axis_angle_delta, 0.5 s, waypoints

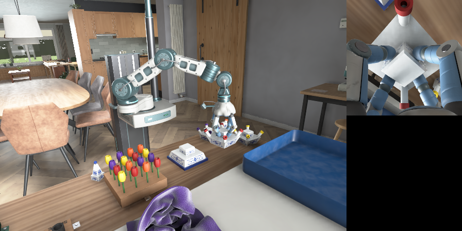R 541 194 876, 1 0 -100, -5 100 0, 44, tips 0 -31 156, 31 0 157, 0 32 158, -32 0 157. Base. Camera 1204 -551 1306, -78 53 -32, 57 82 -5

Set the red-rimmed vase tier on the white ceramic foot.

position: -7.8 -13.8 3.2; rotation: -0.07 0.16 -0.99 2.8; gripper: 3.0; thumb: 0.0 1.3 -0.5; index: -2.3 0.0 -1.1; middle: 0.0 -2.4 -1.1; ring: 2.4 0.0 -1.0
base: 0.0 0.0 0.0
